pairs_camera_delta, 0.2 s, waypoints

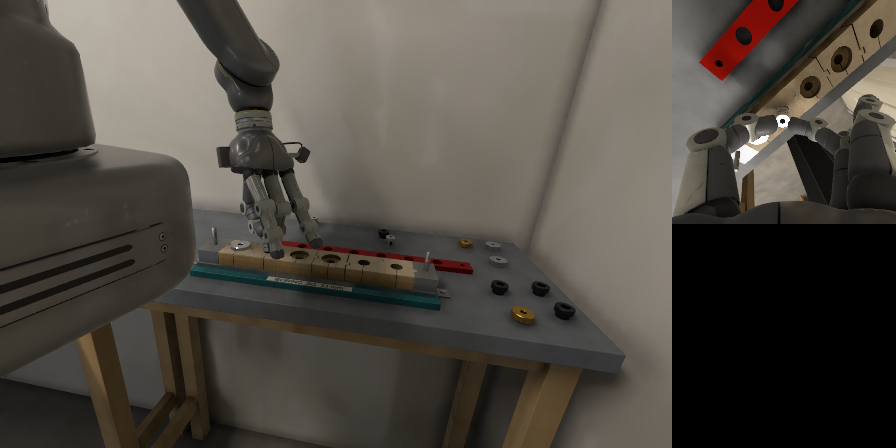R -118 21 525, 9 99 14, 60 5 -80, 12, tips 0 -20 158, 30 103 173, 0 15 160, -30 94 177. Base. Camera 268, 5 -94 -33

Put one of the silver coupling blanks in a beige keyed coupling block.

position x=+0 y=+3 z=+0 rotation rx=+2.4 ry=-0.5 rz=+1.8 grip=-12 thumb thumb_x=+0 thumb_y=+6 thumb_z=-3 index index_x=+0 index_y=+5 index_z=-3 middle middle_x=+0 middle_y=-8 middle_z=-4 ring ring_x=+0 ring_y=+0 ring_z=+0 | base forward=+0 left=+0 turn_left=+0.0
